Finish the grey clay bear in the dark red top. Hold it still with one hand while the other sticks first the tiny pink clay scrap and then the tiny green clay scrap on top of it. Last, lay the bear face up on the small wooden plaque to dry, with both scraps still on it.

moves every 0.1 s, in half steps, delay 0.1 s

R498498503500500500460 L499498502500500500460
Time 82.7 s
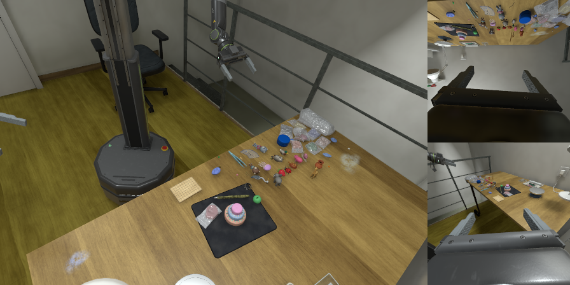C546 R375628366596528502504495400110e326587434 L544626470549537421587493550110e508551560

R502496501499500502460 L500498500497496505460
R507494500499498502460 L502496497492492512460
R516492498500498504500 L505496492485484524460
R525488495499498509500 L509494487477476535460
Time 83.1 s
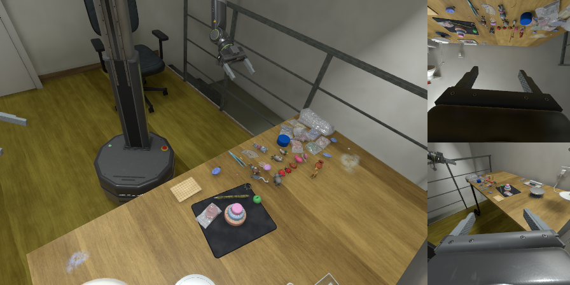C546 R377627366595530503505495400103e327587433 L545626469550537422583505556076e509551559

R530484493498498511460 L511494483472472544468
R534482491498498511460 L512494481469468549500
R536482492498498511500 L513492480468466550500
R536482492498500511500 L512492477468466553500
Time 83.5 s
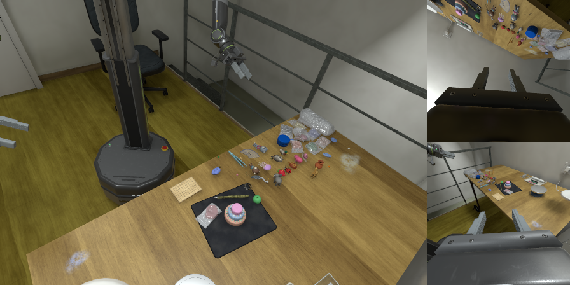C546 R385623364593538504507494400048e331587433 L548625464555539426558546567044e512552556

R536482492500502512500 L512494477468466553500
R537482490501502510500 L512494477468464553500
R537480490499502509500 L514494478470464554500
R536480492499502509500 L512492477471464553500
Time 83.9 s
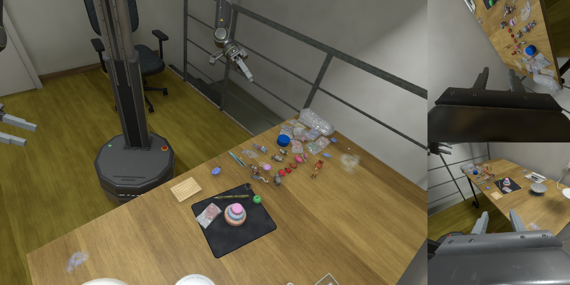C546 R394620361589545503506494400048e337587432 L551624458557545431514577562044e518550550

R536480492501504510500 L513492475471464553500
R535482489501504510500 L513494475473462554500
R537482490501504510500 L513494475474460552500
R537480490501506510500 L513494475475458550500
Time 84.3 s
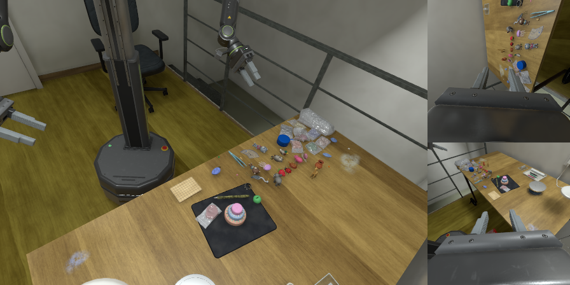C546 R402616358585552501504496400048e343586430 L554623452556554437464584541044e526546543

R536480492500506507500 L513494475475456550500
R534482491500506507500 L513492475476456549500
R535480489501506510500 L513492475477454547500
R535480489501506510500 L512494477477450547500
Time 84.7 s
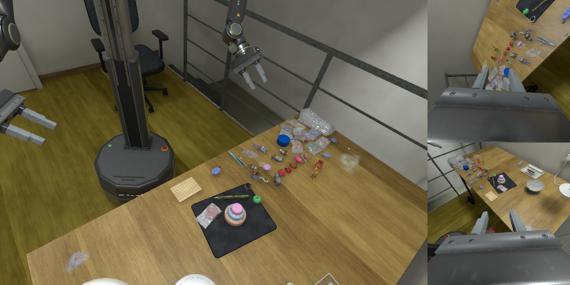C546 R411612356582558497499496400048e350584429 L558622446553564445426567507044e533541533

R536480492502506508500 L512494477478448545500
R536482492503508509500 L512492477477448543500
R534480491503508509500 L512492477477448543500
R534480491503508509500 L511492479479446541500
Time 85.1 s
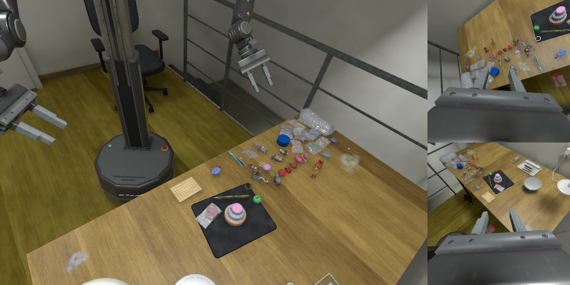C546 R419608353577564494494499400048e357580427 L561621440550574455414536464044e537537524

R534480491501506510500 L509492482479448536500
R530484493501506510500 L508494484481452533500
R524486496502506508500 L506494487485460526500
R518488497501504506500 L504494491487468520500
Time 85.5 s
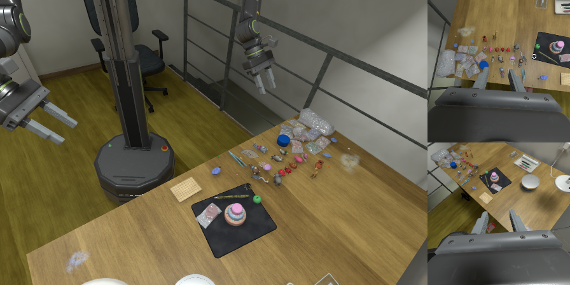C546 R427605351572569492489499401048e363575425 L563621436546580462428508431044e540535518

R510490499501502503500 L502494494491478513500
R503494499501502503500 L499496497496490507500
R499496502 L499496502498496503500
L498496503
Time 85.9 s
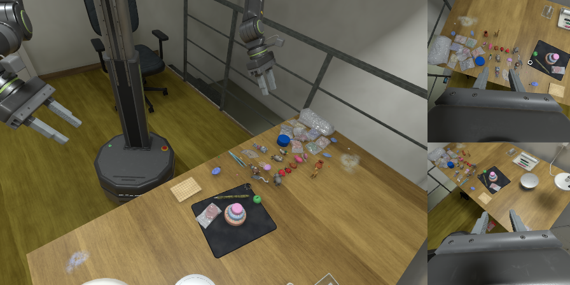C546 R428604350570571491487500401048e365574424 L564620434544582463436500423044e540535517

hold
hold
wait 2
R497498505 L497496505
R496496507 L496494507
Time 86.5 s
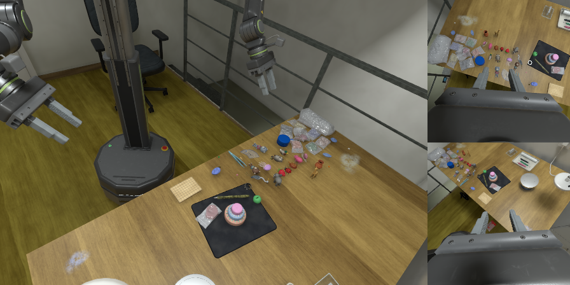C546 R428604350570571491487500401048e365574424 L564620435544582463436500423044e540535517

hold
hold
hold
R499500502 L496500502
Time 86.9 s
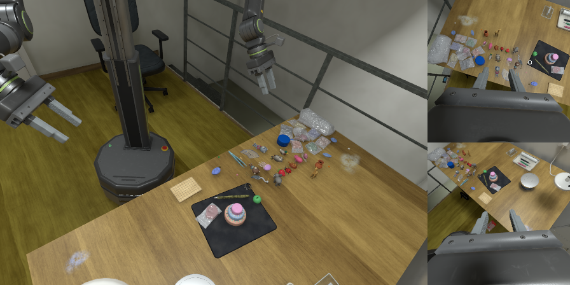C546 R428604350570571491487500401048e365574424 L564620435544582463436500424044e540534517

R499506502e502500494 L496506502e498518499
R498514503e500512496 L498514503e498524499
R496524502e500522496 L499522502e499532497
R496534502e500530496 L499532502e498542499
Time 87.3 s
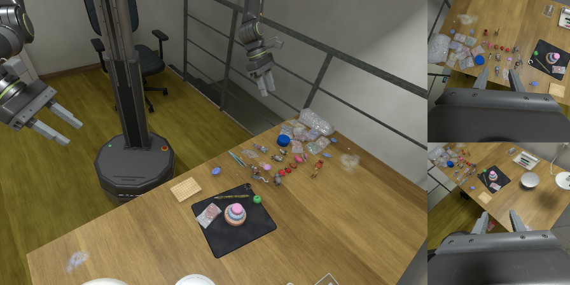C546 R428607350570571491488500401048e365578424 L564624435544582463436500424044e540538517

R498542503e500536496 L498540503e497554501
R498548503e502536497 L498546503e495564504
R498542503e502534497 L498542503e496558502
R498536503e500534496 L498536503e498548499
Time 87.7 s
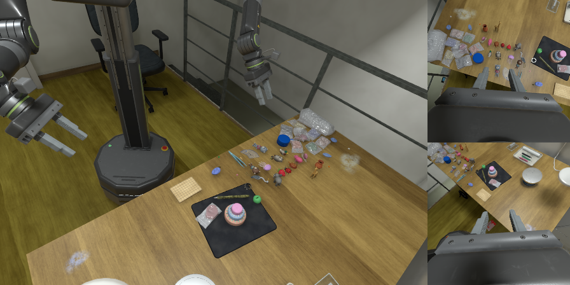C546 R428618350570571491488500401048e365587424 L564634435544582463436500423044e539549518

R498534503e500534496 L498534503e499544497
R498538503e500534496 L496536502e498548499
R498536503e502532494 L497534501e498546499
R498534503e502532494 L499532502e499542497
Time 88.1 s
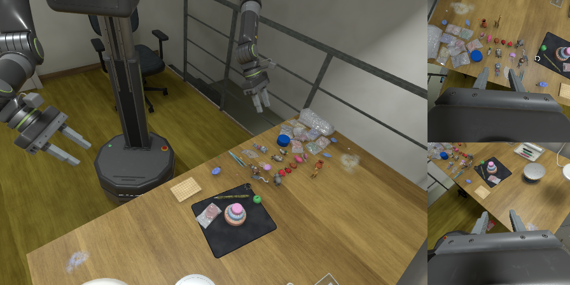C546 R428626350570571491488500401048e365595424 L564643435544582463436500424044e539558518

R496536502e500532496 L500536504e498546499
R496536502e500532496 L498536503e497546501
R498534503e502532494 L496534502e498544499
R499534502e502532494 L498532503e499542497
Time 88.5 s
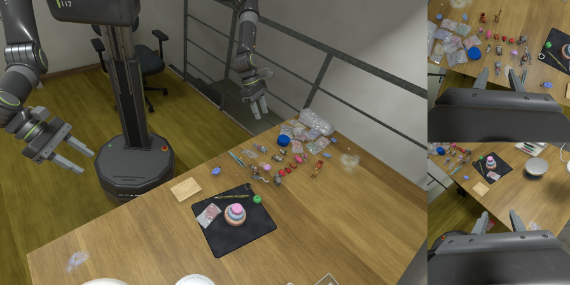C546 R428635350570571491488500401048e365604424 L564651435544582463436500424044e539567518

R499532502e502532494 L498532503e501540498
R498536503e500534496 L499536502e498546499
R498536503e500534496 L499536502e498546499
R498536503e500534496 L498536503e498546499
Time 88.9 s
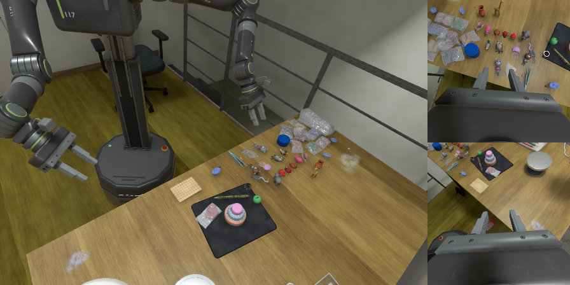C546 R428643350570571491488500401048e365612424 L564660435544582463436500424044e539575518

R498536503e500534496 L498536503e498546499
R498538503e500534496 L498536503e498546499
R498536503e500532496 L496532502e499542497
R499532502e500532496 L496530502e499540497
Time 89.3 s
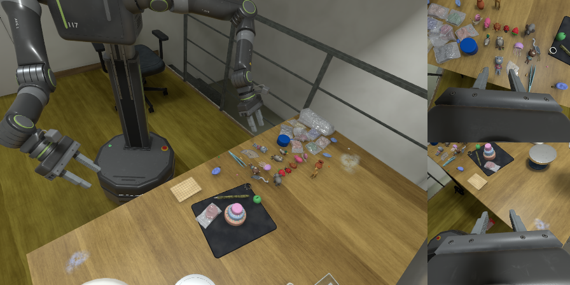C546 R428652351570571491488500401048e365621424 L564668435544582463436500424044e539584518

R499534502e500532496 L499534502e498544499
R498534503e500534496 L499536502e498546499
R498534503e500534496 L499534502e498544499
R496532502e500532496 L498530503e501536498
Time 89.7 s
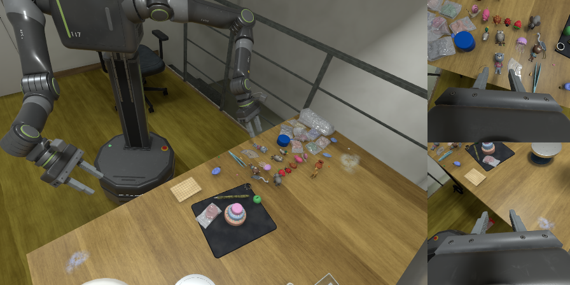C546 R428660351570571491488500401048e365629424 L564676435544582463436500424044e539592517

R496524502e502530494 L498522503e504522493
R499514502e502520494 L498512503e504514493
R499504502e502506494 Le502508497
hold
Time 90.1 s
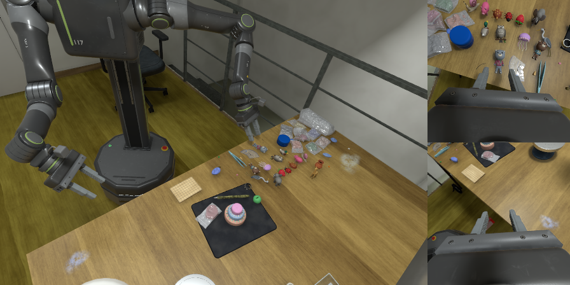C546 R428664350570571491487500401048e365634424 L564680435544582463436500424044e540594516

L498498503
hold
hold
L500508500500500500488
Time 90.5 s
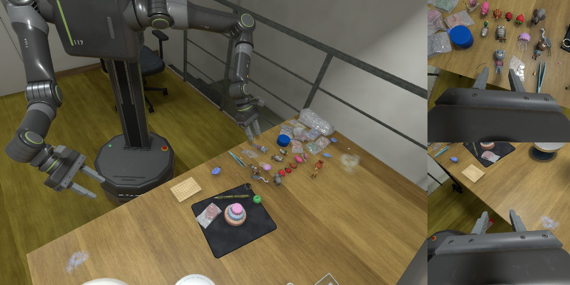C546 R428664350570571491488500401048e365634424 L564680435544582463436500424044e540594516

L503518499
L504528498
L504534498
L502530497
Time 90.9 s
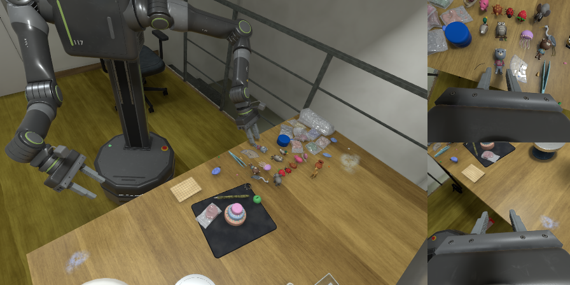C546 R428664350570571491487500401048e365634424 L565686434544582463436500424032e537605518

L501520498
L500510500
L500504500
hold
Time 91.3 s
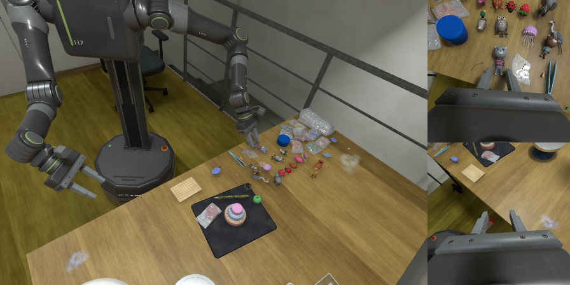C546 R428664350570571491488500401048e365634424 L565690433544582463435500424032e535610519

hold
L498498503500500500481
hold
hold
L499496502
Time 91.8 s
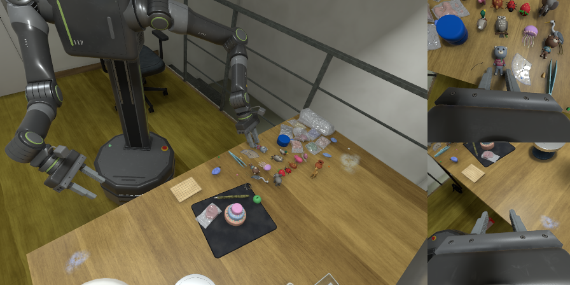C546 R428664350570571491488500401048e365634424 L565690433544582463435500424021e535610519

hold
hold
hold
hold
L496484502
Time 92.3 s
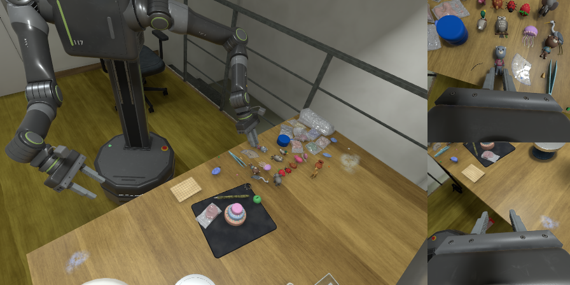C546 R428664350570571491488500401048e365634424 L565690433544582463436500424017e535610518

R501496503 L494470501498502499500
R503492502 L486450496498508499500
R506490502 L472440484500516500500
R506490502 L447452461500532500500
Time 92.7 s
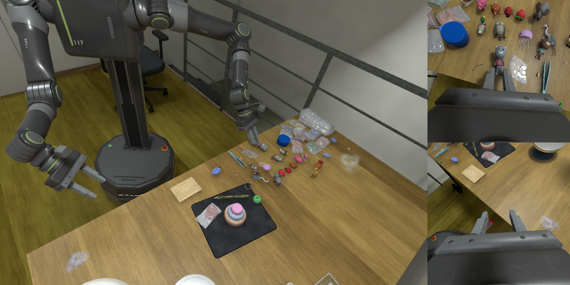C546 R429663350570571491488500401048e365634424 L563682432542582461432500427017e540597516

R509488501 L426468438500548500500
R513484499 L414478426500556500500
R516480498 L412482427500558500500
R514480500 L412482427500558500500
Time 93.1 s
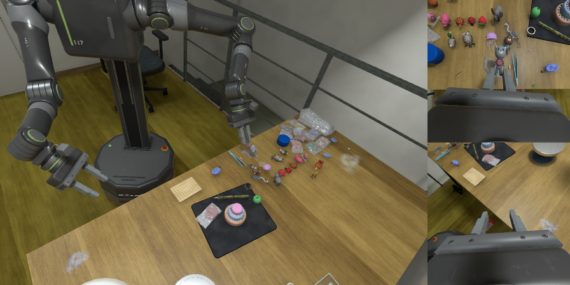C546 R432660350570571491488500401048e367631422 L547676418526582449410500455017e540601512

R513482501 L409482427500560500500
R512484500 L409484427500560500500
R510486499 L412484429500560500500
R509490501 L411484431500558500500
